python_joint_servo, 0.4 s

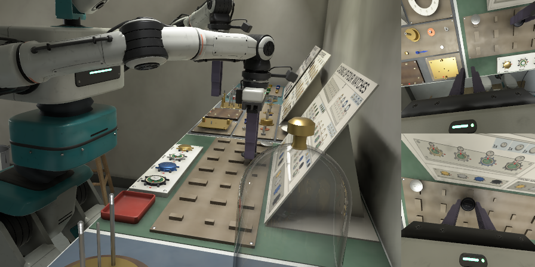R joints 103 -13 -103 46 -70 88 -128, 524 85 33, 0 0 -100, 8 -100 0, 44. L joints 124 64 -98 115 113 -104 57, 370 292 143, 0 0 -100, 8 -100 0, 19. Torso joints 268. Base. Camera 675 -837 332, -29 92 -27, 95 31 4
right.servo_j([1.796, -0.219, -1.798, 0.797, -1.223, 1.531, -2.238])
right.gripper.move(0.044)
left.servo_j([2.170, 1.111, -1.710, 1.999, 1.978, -1.819, 1.002])
left.gripper.move(0.019)
torso.move(0.268)
base.move(0.000, 0.000, 0.000)

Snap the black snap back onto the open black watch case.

right.servo_j([1.875, 0.063, -1.784, 1.283, -1.224, 1.480, -2.050])
right.gripper.move(0.034)
